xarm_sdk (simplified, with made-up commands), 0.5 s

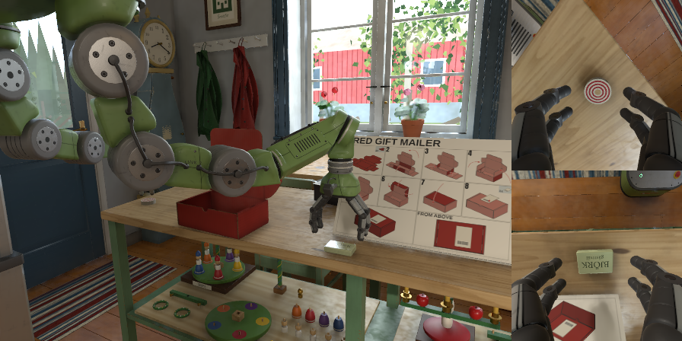R 542 -448 58, 0 0 -100, -1 100 0, 100, tips 18 -58 146, 18 58 147, -18 58 147, -18 -58 147. L 629 332 58, -1 0 -100, 71 71 0, 76, tips 18 46 146, 18 -46 147, -18 -46 147, -18 46 147. Base. Camera -316 -735 403, 83 51 -21, 52 -86 -3
right.set_servo_cartesian([541.5, -448.3, 57.6, 179.9, 0.2, -179.7])
right.set_gripper_position(675)
right.move_thumb(18.3, -58.4, 146.3)
right.move_index(18.4, 57.6, 146.5)
right.move_middle(-18.4, 57.7, 147.0)
right.move_ring(-18.4, -57.9, 146.7)
left.set_servo_cartesian([629.5, 331.8, 58.3, -179.8, -0.2, 135.0])
left.set_gripper_position(512)
left.move_thumb(18.3, 46.1, 146.5)
left.move_index(18.4, -45.8, 146.8)
left.move_middle(-18.4, -45.9, 146.9)
left.move_ring(-18.4, 45.9, 147.0)
base.move(0.0, 0.0, 0.0)

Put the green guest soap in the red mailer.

right.set_servo_cartesian([544.5, -450.8, 21.9, 179.9, 0.2, -179.2])
right.set_gripper_position(580)
right.move_thumb(18.3, -51.9, 146.4)
right.move_index(18.4, 49.3, 146.5)
right.move_middle(-18.4, 51.2, 147.0)
right.move_ring(-18.4, -49.6, 146.7)
left.set_servo_cartesian([628.1, 331.6, 22.0, -180.3, 0.3, 135.5])
left.set_gripper_position(412)
left.move_thumb(18.3, 37.5, 146.5)
left.move_index(18.4, -37.6, 146.8)
left.move_middle(-18.4, -37.7, 146.9)
left.move_ring(-18.4, 38.5, 146.8)
base.move(-0.1, 0.1, 0.0)
